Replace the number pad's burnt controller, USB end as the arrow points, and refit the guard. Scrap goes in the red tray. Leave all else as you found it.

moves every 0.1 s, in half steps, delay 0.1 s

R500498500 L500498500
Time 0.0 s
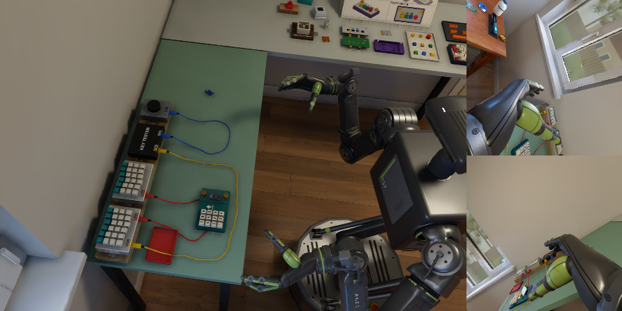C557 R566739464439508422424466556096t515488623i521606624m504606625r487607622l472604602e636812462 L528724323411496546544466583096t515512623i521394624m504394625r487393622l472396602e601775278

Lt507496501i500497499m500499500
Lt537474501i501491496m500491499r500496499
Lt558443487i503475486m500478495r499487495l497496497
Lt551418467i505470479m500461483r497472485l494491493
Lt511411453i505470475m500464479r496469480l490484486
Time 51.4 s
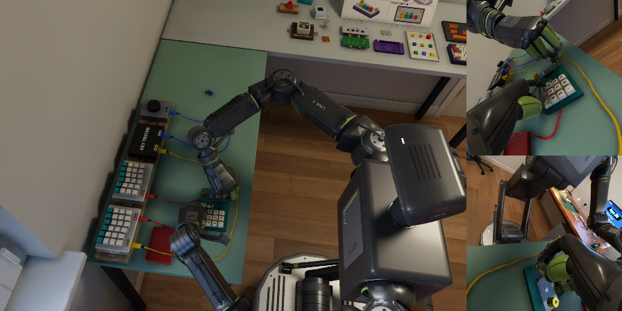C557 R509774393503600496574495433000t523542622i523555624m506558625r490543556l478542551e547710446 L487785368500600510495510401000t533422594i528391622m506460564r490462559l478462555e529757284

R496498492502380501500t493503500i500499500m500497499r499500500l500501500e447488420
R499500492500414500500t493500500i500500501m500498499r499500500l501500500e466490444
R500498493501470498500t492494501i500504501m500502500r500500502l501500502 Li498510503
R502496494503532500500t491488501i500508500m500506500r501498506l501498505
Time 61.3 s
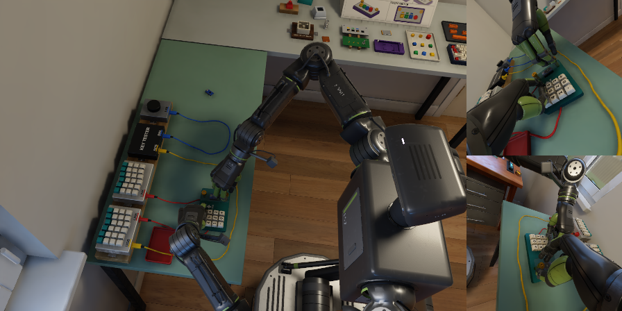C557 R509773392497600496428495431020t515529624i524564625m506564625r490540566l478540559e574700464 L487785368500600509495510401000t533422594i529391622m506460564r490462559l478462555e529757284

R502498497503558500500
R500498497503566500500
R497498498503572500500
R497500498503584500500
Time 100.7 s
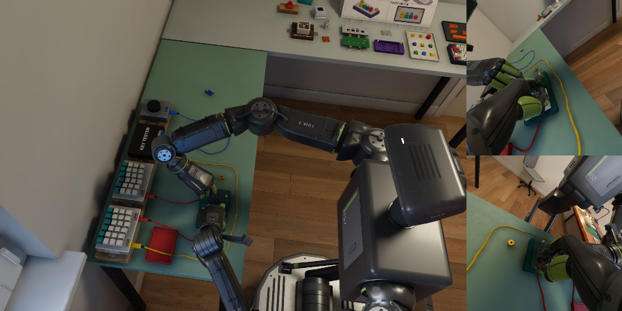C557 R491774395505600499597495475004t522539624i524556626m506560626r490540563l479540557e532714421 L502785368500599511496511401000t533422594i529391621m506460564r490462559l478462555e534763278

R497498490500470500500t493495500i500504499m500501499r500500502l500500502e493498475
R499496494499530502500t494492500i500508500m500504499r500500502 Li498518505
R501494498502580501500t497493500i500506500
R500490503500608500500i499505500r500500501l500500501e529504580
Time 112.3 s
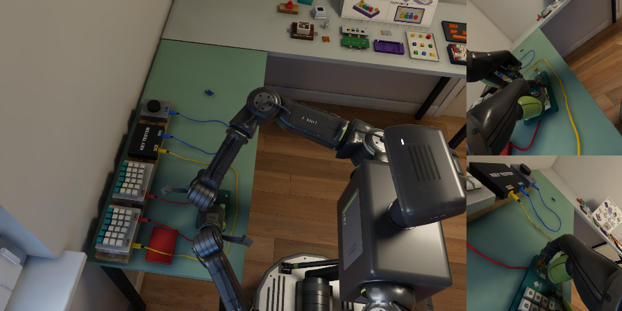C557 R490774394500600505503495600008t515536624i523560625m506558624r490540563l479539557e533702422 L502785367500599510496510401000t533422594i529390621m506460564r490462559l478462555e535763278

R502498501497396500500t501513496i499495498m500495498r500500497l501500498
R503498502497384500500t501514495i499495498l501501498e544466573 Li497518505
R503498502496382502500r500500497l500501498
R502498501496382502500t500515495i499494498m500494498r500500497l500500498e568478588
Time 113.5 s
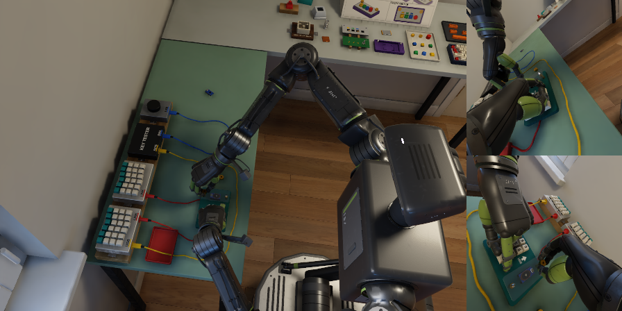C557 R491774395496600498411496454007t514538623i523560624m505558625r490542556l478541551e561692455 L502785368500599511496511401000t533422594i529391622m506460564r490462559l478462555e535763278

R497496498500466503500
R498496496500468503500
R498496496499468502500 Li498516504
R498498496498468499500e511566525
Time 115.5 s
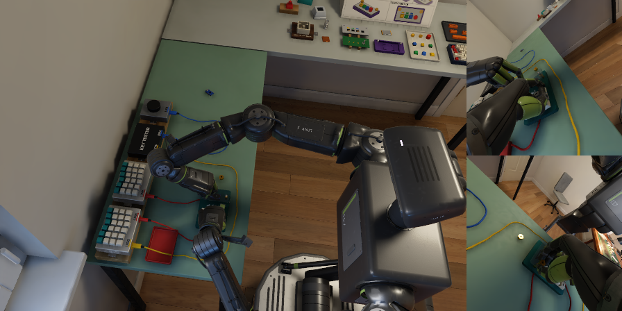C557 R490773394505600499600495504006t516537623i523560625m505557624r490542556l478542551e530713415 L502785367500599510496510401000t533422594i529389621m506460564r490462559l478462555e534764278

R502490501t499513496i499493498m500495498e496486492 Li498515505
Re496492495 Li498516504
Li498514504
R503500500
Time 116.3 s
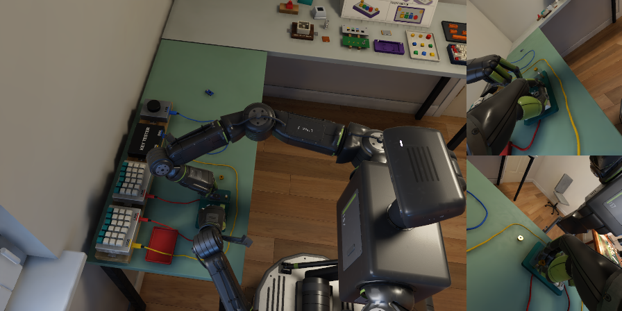C557 R490772394505600500600495504007t514538624i523560625m505558625r490542556l478542551e530711415 L502785367500599510496510401000t533422594i529390621m506460564r490462559l478462555e534764278

R502484514501530498500t500511496i499494498
R503486524500552500500t501513495i499493498m500494497
R503492530500568500500 L502518494
R504498532500576500500e527500566 L500488497489504502500
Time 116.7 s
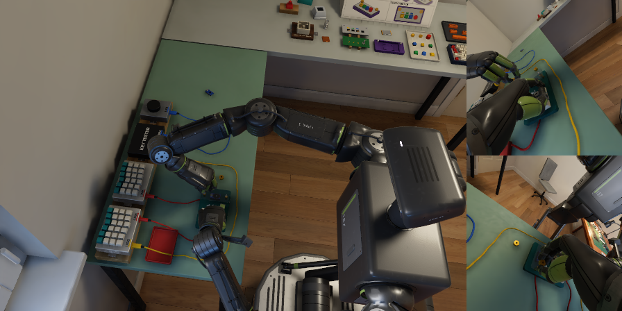C557 R490770397505600499597495476006t514538623i524560625m505558625r490542556l478542551e531711419 L502785367500599510496510401000t533422594i529390621m506460564r490462559l478462555e534764278

R503498534500578500500 L498446499489508502500
R503498534501578498500 L499438502i499512503
R505496531501578498500 L501462498i500504501
R506496529500576500500e554494576 L497486476500502500500i501492498
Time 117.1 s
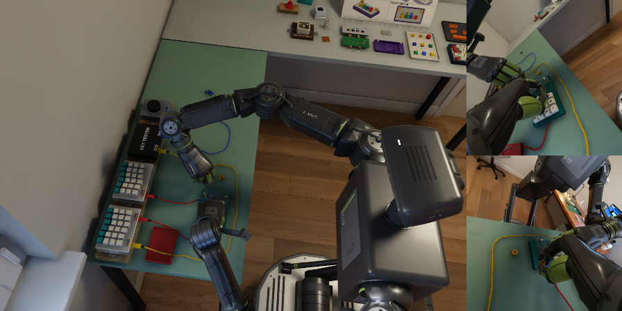C557 R490770405504600496567495426006t514538623i524560625m505558625r490542556l478542551e539712435 L501777367500600506493506400000t533422594i527405625m506460564r490462559l478462555e530760280

R505496531502576501500e562490571 L489486450506500499500i501489498
R505498528500578500500e564496568 L480482424508500499500i501489497
R504502525500576500500e569498562 L477478412510500500500i501492497
R504510522500562500500e555500547 L479480419508500499500
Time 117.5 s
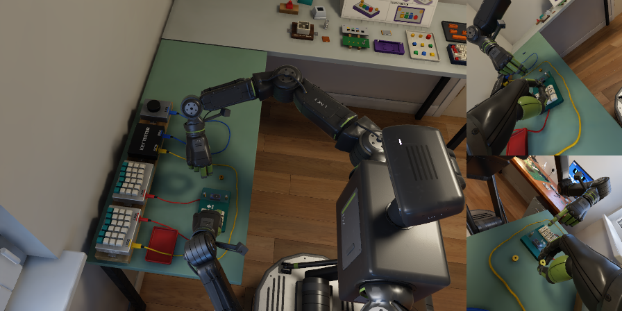C557 R491770412501600495516495401006t514538623i524560625m505558625r490542556l478542551e553710451 L498774356501599510493510401000t533422594i528394623m506460564r490462559l478462555e531759273

R503518517500544500500e536506528 L484484437506500499500
R502530511500524500500e518508513 L490492463503500500500i500499500
R503542507 L498496486
R502544501
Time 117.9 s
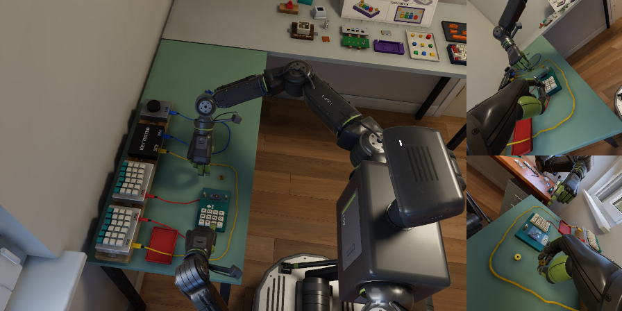C557 R491777415499600494487494401006t514538623i524560625m505558625r490542556l478542551e561712458 L495771345501599514493514401000t533422594i529390621m506460564r490462559l478462555e533759263

R504544498 L501498498
R502528497
Rt501511496
Rt500505499i499497499m500497499
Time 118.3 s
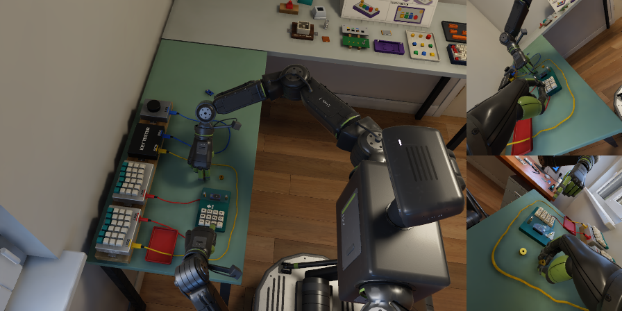C557 R491783416499600494488494401006t515538623i524560625m505558625r490542556l478542551e561715457 L495771345501599514492514401000t533422594i529390621m506460564r490462559l478462555e533759263

Rt499499500i500501500m500501500
Rt499497500i500503500m500503500
Rt499495500i500504500m500505500
Rt499491501i500506500m500507500r500498502l500499501
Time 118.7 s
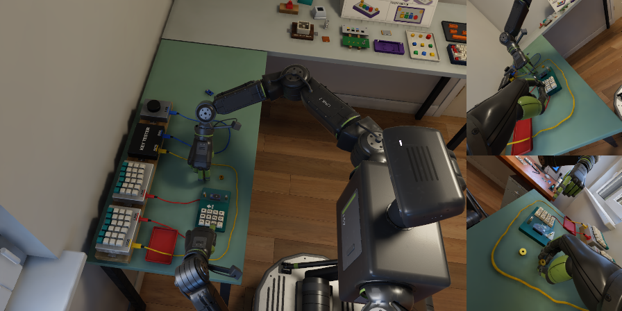C557 R491783415499600494488494401010t515537623i524563625m505560625r490542556l478542551e561715457 L495771345501599514493514401000t533422594i529390621m506460564r490462559l478462555e533759263

R503502500t500489501i500506500m501507500r500498506l500498505
Rt500487501i500502500m501504500l500499504
Rt500487501i500499500l501498504
Rt500489502r500500502l501499504
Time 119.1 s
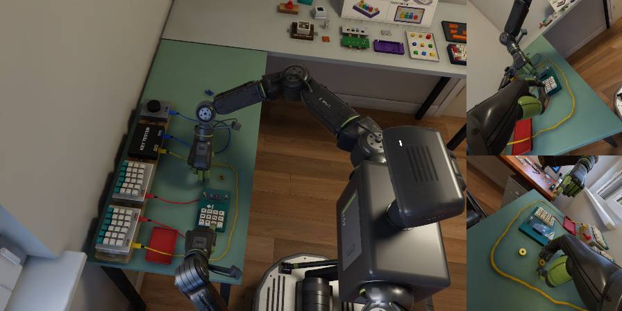C557 R491783415499600494488494401023t515529623i524567625m506567625r490540562l478540555e561715457 L495771345501599514493514401000t533422594i529390621m506460564r490462559l478462555e533759263

Rt500490502r500500502l501499504
Rr500500502
Rt500492502r500500502
Rr500500502l500500501
R504484501t499494502r500500502
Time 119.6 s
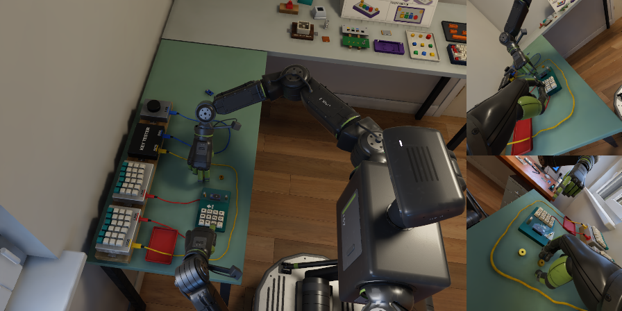C557 R491782415499600494488494401026t515526624i524566625m506567625r490540564l479539559e561715457 L495771345501599514493514401000t533422594i529390621m506460564r490462559l478462555e533759263

R504456501t499490501i500504500m500504500
R507436480t500486499i500516500m500515500
R518440454t500491499e507466505 Le500500500
R530460428503500500500
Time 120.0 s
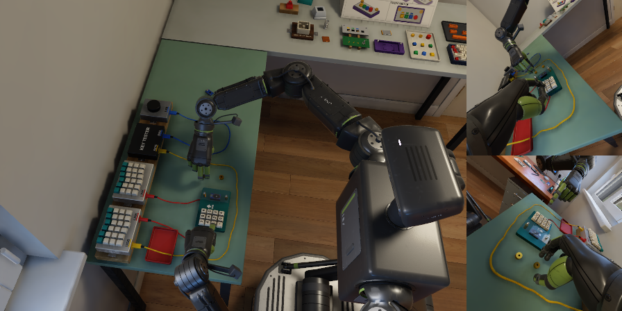C557 R491775414499600495488494401041t514516625i524571625m506572625r490540566l479539560e562712458 L495771345501599514493514401000t533422594i529390621m506460564r490462559l478462555e533759263

R534480411m500504500
R530494416t500501500
R525498434
R515498462
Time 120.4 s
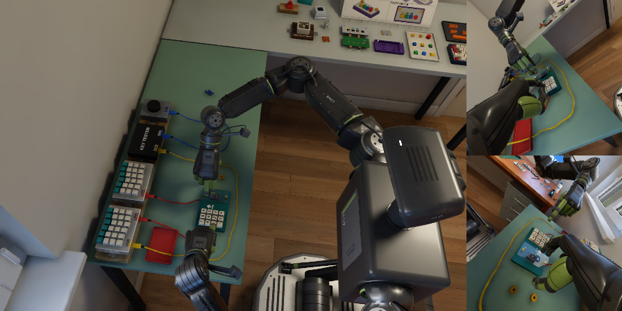C557 R498770398499600496488496401057t515511624i524582625m506582625r490540566l479539560e562707458 L495771345501599514493514401000t533422594i529390621m506460564r490462559l478462555e533759263

R508498486500500500500
hold
hold
hold
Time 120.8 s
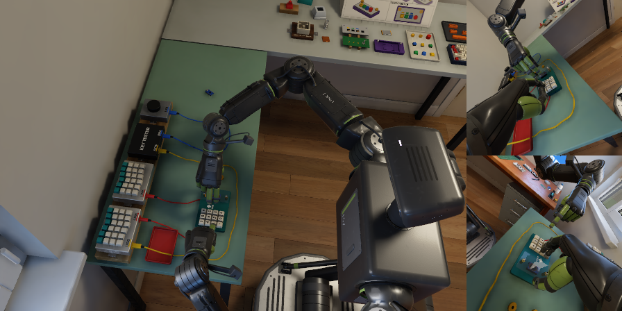C557 R499770393499600496488496401056t515511624i524582625m506583625r490540566l479539560e561707458 L495771345501599514493514401000t533422594i529390621m506460564r490462559l478462555e533759263

hold
R502498497
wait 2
R504512501503498500500
R506526502504498498500e492500494
R504530501e493502495
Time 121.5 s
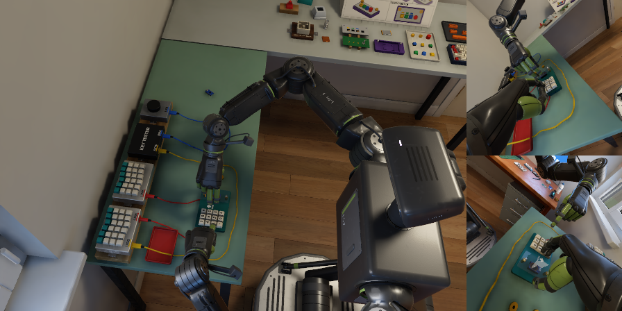C557 R500773393500600497488497401056t515511624i524582625m506583625r490540566l479539560e561707457 L495771345501599514493514401000t533422594i529390621m506460564r490462559l478462555e533759263

R502524501502500501500e495508497
R503514500e498508499
Re500504500
hold
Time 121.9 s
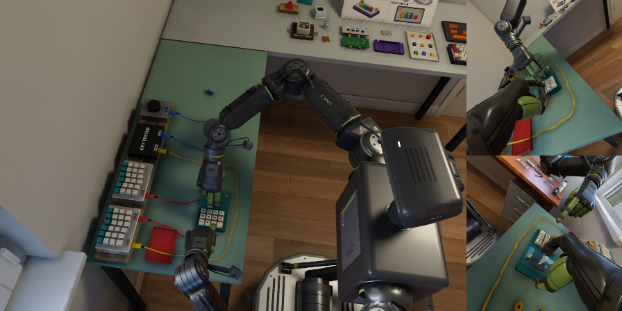C557 R500777393500600498489498401056t515511624i524582625m506583625r490540566l479539560e560708457 L495771345501599514493514401000t533422594i529390621m506460564r490462559l478462555e533759263

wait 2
Rt500505500i500495500m500495500
R501498498
Rt500505500i500495500
Rt500504500i500496500m500496500
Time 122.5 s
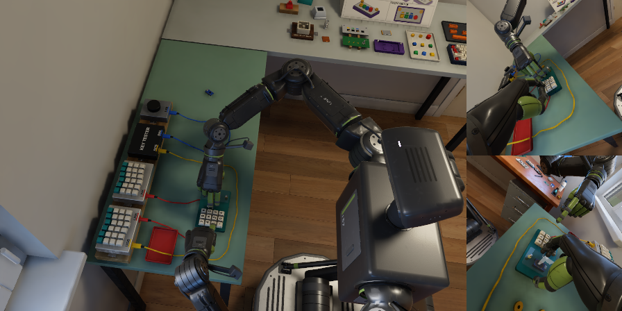C557 R500777393500600498488498401049t515515625i524579625m506579625r490540566l479539560e560709457 L495771345501599514493514401000t533422594i529390621m506460564r490462559l478462555e533759263

Rt501504499i500498500m500498500
Rt501509499i499496500m500496500r500500497l500501498
Rt501514497i499493499m500494498l501500497
Rt501514497i499493499m500493498r500500497l501500497
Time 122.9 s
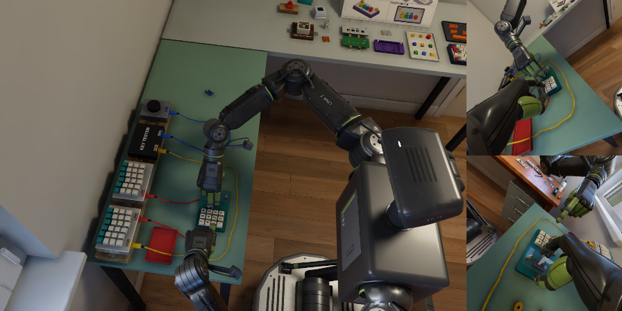C557 R500777393500600498489498401041t515520624i524576625m506576625r490540565l479539559e560709457 L495771345501599514493514401000t533422594i529390621m506460564r490462559l478462555e533759263

R501494498t501515497i499490499m500491498r500500497l501501497
R501488498r500500497l501500497
R501482498t501513498r500500497l500500498
R503480500t500511498i500493499m499494499r500500497l500500498
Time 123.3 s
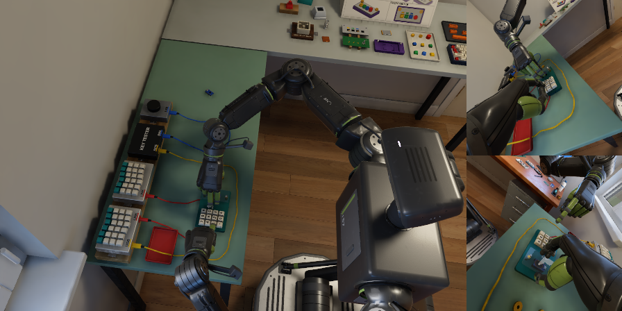C557 R500776393500600498488498401039t515521624i523575626m507575625r490540561l479540555e560708457 L495771345501599514493514401000t533422594i529390621m506460564r490462559l478462555e533759263

R503478500t500507499i500495499m500496499l500500498
R501472498t500505499i500496499m500497499r500501498l500501498
R501476498t500503500i500497500m500498500
Rt500503500i500498500r499502500l500501500
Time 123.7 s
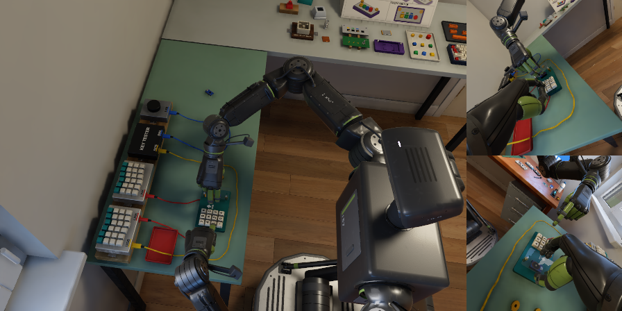C557 R500771393500600498488498401041t515519624i524575625m506575625r491541558l479540552e561706457 L495771345501599514493514401000t533422594i529390621m506460564r490462559l478462555e533759263

Rt500502500i500499500m500499500r499501501l500500502
R501498498r500500503
Rt500502500l500499503
R499498512500498500500t500501500i500499500r500499503
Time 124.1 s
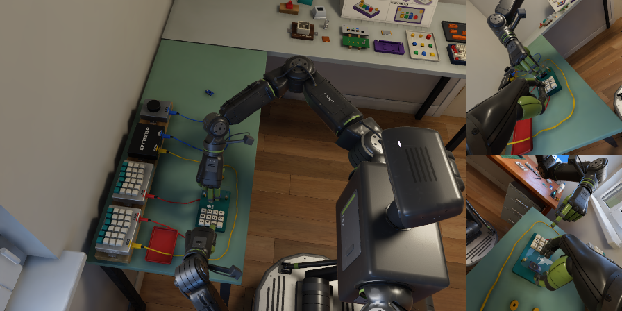C557 R500771393500600498488498401042t515519624i524575626m506575625r490541559l478540554e561706457 L495771345501599514493514401000t533422594i529390621m506460564r490462559l478462555e533759263

R496498536500496500500m500499500l501500502
R493498561500496500500r500500502l501500502e513504509
R491498577500494500500r500500502e511502508
R490504572500494500500
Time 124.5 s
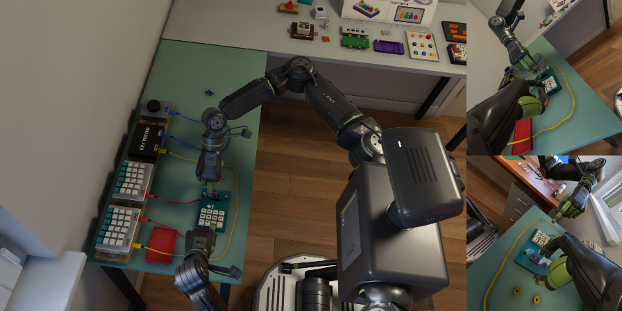C557 R499771401500600498491498400042t515518625i524575626m506575625r490541562l479540556e563707459 L495771345501599514493514401000t533422594i529390621m506460564r490462559l478462555e533759263

R494518553500496500500l500500501
R499526529
R500530510
R502534501t501501500r500500501
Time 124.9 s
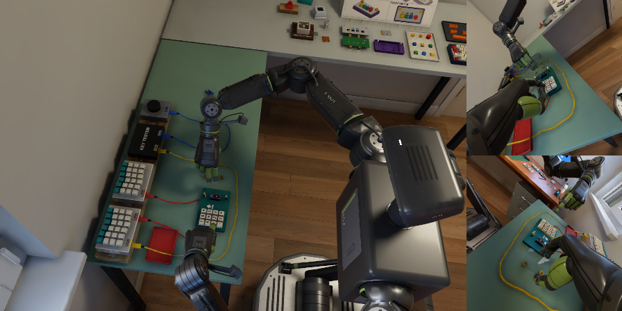C557 R497775414500600498494498400042t515518625i524575626m506575625r490541564l479540558e564711460 L495771345501599514493514401000t533422594i529390621m506460564r490462559l478462555e533759263

R501534498
R501524498502500501500
R501510498
Rt500501500i500499500m499500500
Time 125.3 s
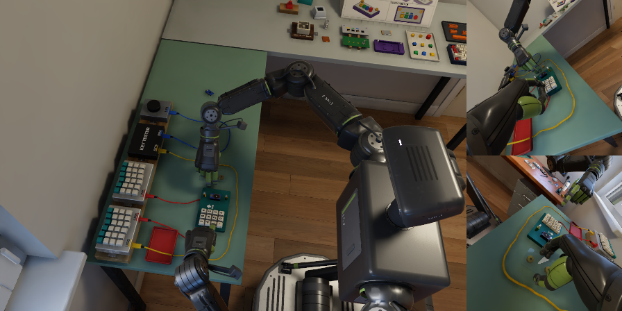C557 R497782414500600498494498400043t515518625i524575626m506575625r490541564l479540558e564713459 L495771345501599514493514401000t533422594i529390621m506460564r490462559l478462555e533759263

Rt499500500i500501500m500501500
Rt500498500i500502500m500502500
Rt500495500i500505500m501504500
Rt500493500i500507500m500507500
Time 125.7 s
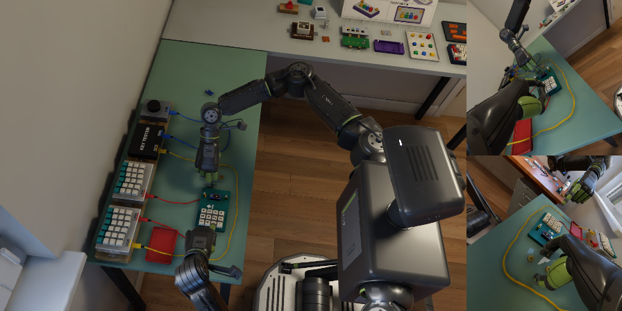C557 R497782414500600498494498400044t515517625i524576626m506576625r490541565l479540558e564713459 L495771345501599514493514401000t533422594i529390621m506460564r490462559l478462555e533759263

Rt500495500m500505500r500500501l500500501
hold
hold
R502484497
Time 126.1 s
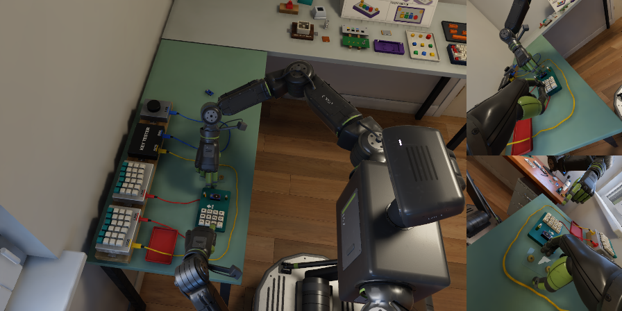C557 R497782414500600498494498400056t515511625i524583626m506582625r490541565l479540559e564713459 L495771345501599514493514401000t533422594i529390621m506460564r490462559l478462555e533759263

R502458497
R502442487r500500501e503472502 Le499500502
R506440467497502500500e498468499
R509454443496506499500e497482498
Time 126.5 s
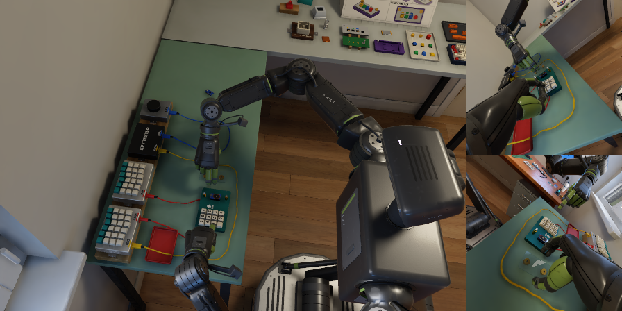C557 R497775413500600498494498400056t515511625i524583626m506582625r490541566l478540559e564710460 L495771345501599514493514401000t533422594i529390621m506460564r490462559l478462555e533759263

R510478424496508499500e493494495
R513494423496508499500e490494493
R511496437494506501500
R507496459497504500500
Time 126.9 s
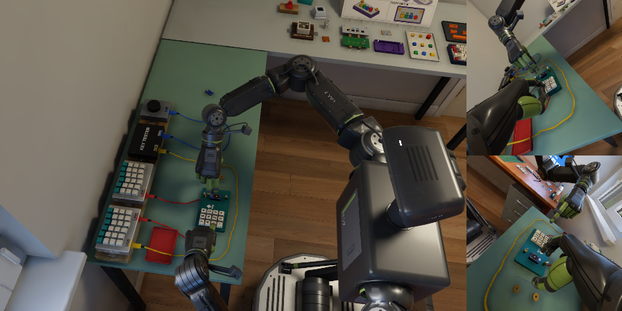C557 R499769399500600495489495401057t515511625i524583626m506582625r490541566l479540559e563707459 L495771345501599514493514401000t533422594i529390621m506460564r490462559l478462555e533759263

R506498482
hold
hold
hold
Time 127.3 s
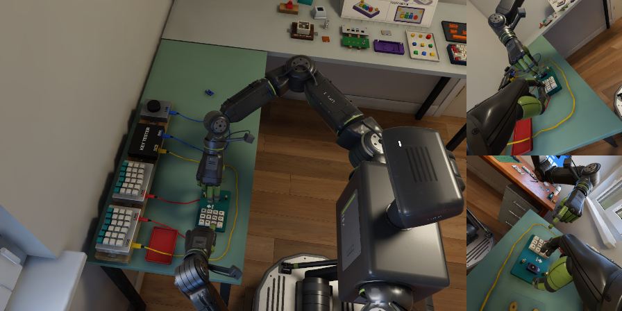C557 R500769393499600494487494401057t515511625i524583626m506582625r490541566l479540559e562706458 L495771345501599514493514401000t533422594i529390621m506460564r490462559l478462555e533759263

hold
Rt500495501i498507501m499489496
Rt500486500i495515500m498470479
Rt500480499i494520499m499464460
Rt500482498i493516497m501475456
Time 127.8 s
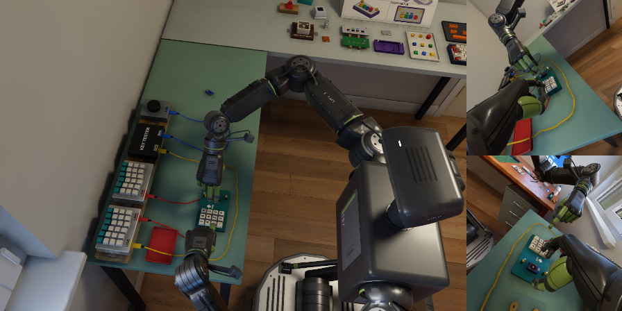C557 R500769394499600494487494401060t515502625i521594626m504560613r490541566l479540559e563707458 L495771345501599514493514401000t533422594i529390621m506460564r490462559l478462555e533759263

Rm501490474
Rm501497490
Rm501500495
hold
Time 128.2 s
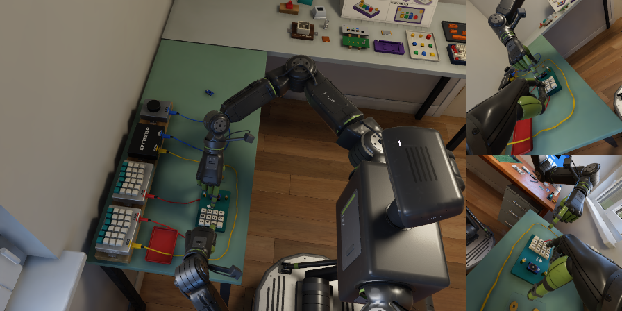C557 R500769394499600494487494401072t515488623i515606624m506543578r490541566l479540559e563707458 L495771345501599514493514401000t533422594i529390621m506460564r490462559l478462555e533759263

R500496497497500500500t500515501i500488502
R498496496494500501500t500517500
R498498496494502501500t500515498i500487501
Rt500510492i500489491
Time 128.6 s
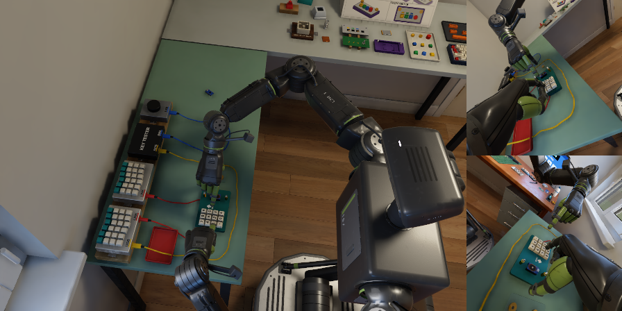C557 R499769393499600492487492401056t515500624i515596626m507544574r490541566l479540559e563707458 L495771345501599514493514401000t533422594i529390621m506460564r490462559l478462555e533759263

Rt501511485i500489488
Rt501509485i501489483
Rt501511490i501490489
Rt500510496i501490494
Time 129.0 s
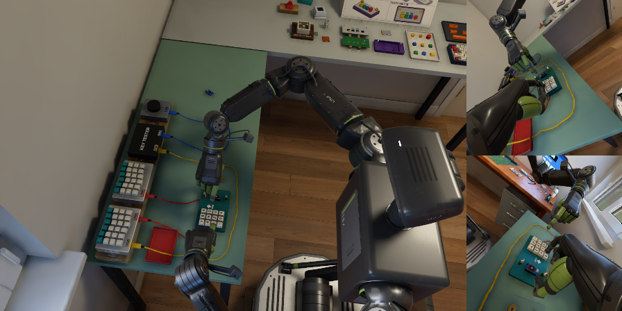C557 R499769393499600491487491401033t516514611i515581613m507544574r490541566l479540559e563708458 L495771345501599514493514401000t533422594i529390621m506460564r490462559l478462555e533759263

Rt500507499i501490499
Rt500503500i501495500
Ri500496500
hold
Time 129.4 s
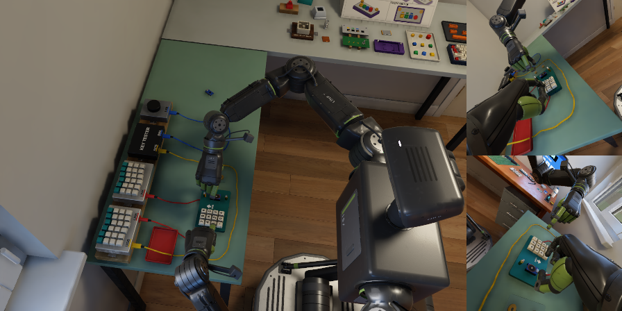C557 R499769393499600491487491401018t517523607i517569608m507544574r490541566l479540559e563708458 L495771345501599514493514401000t533422594i529390621m506460564r490462559l478462555e533759263

Rt500502500i500499500
Rt500500499i500499499
R503502500t500501499i500499500 L505500511
R503514500t500502499i500497499r500500499 L512508538494500501500
R503526500t501506498i501494498m500500497r500500497l500500498 L518514567490500500500
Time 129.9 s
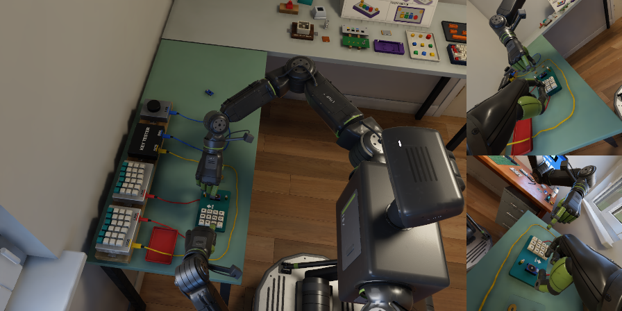C557 R499769393499600491487491401017t517524606i517567607m507544574r490541566l479540559e563708459 L495771346501599514493514401000t533422594i529390621m506460564r490462559l478462555e533759264

R503530500t501501500i500501500m499500500r500499500l500499501 L523518588489498502500
R501528498r500500501 L523522588489498502500
R504526498m500500502 L518532564492498501500
R502520497 L512538535
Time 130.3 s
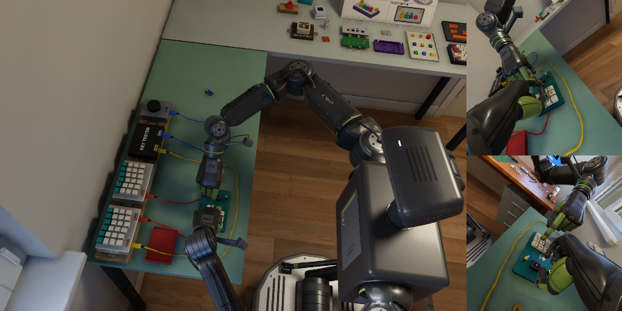C557 R499776393499600491487491401013t517527606i518566607m506543573r490540566l478539559e562711458 L499776363500600506493506400000t533422594i529390621m506460564r490462559l478462555e529759277

R502510497 L506540512500500500500
R502506497 L501538498
R501516498 L502536494
R501524498e492508494 L501532491
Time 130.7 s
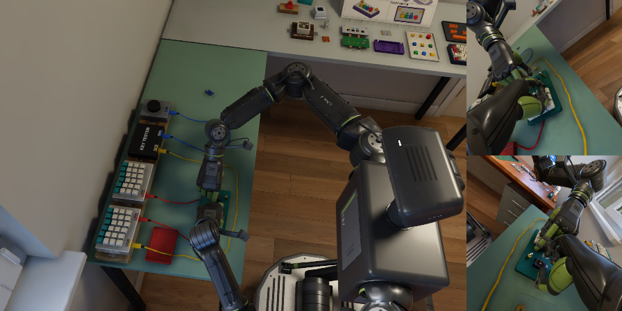C557 R499780393499600491487491401015t517526606i517568607m506544574r490540566l478539560e562713458 L501784368500600504494504400000t533422594i529390621m506460564r490462559l478462555e531761281

R500524500 L502530494
R500518500
R502510501500498500500
L504522501i499506502
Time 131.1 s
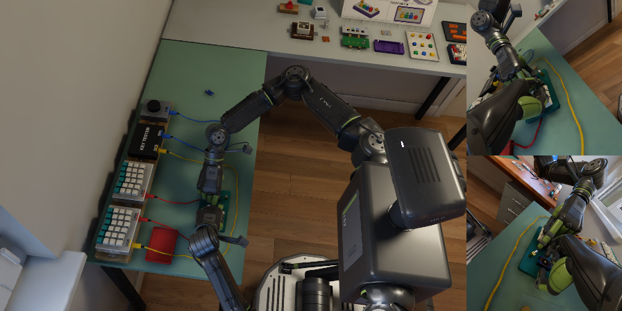C557 R499784393499600491487491401015t518526606i517568607m506544574r490540566l478539560e561715457 L500786367501600509494509401000t533422594i530385619m506460564r490462559l478462555e533763279

Li499506503
Rt500500501 Li499506503
R500498503t499500501
R500492503t499500502 Li498509504
R500490503 Li498510504
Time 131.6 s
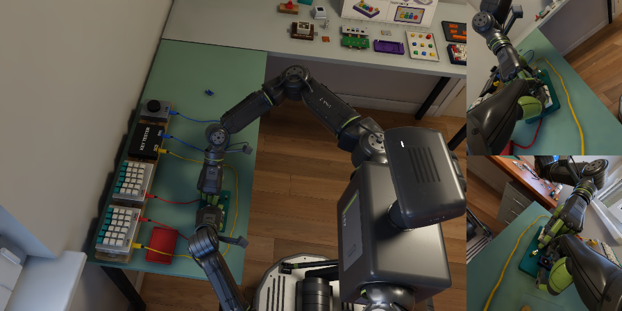C557 R499784393499600491487491401014t518527606i517568607m506544574r490540566l478539560e561715457 L500786367501600510494510401000t533422594i530385619m506460564r490462559l478462555e533763279

R500492500 Li498511504
Rt501500499 Li498511504
Li498512504
Rt500505499i500496500
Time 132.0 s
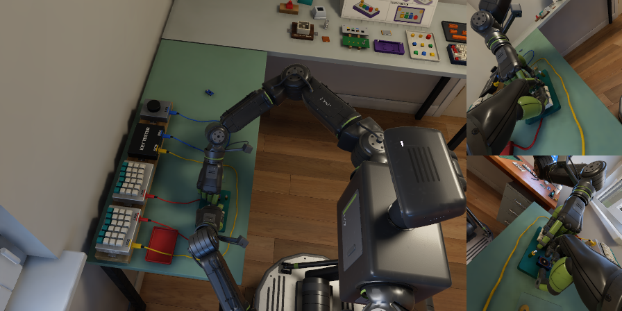C557 R499783393499600491487491401014t517526607i517568607m506544574r490540566l478539560e561714457 L500786367501600510494510401000t533422594i530387620m506460564r490462559l478462555e533763279

Rt500505500 Li497512504
Ri500496500 Li497513504
Ri500496500 Li497513505
Rt500501500i500496501
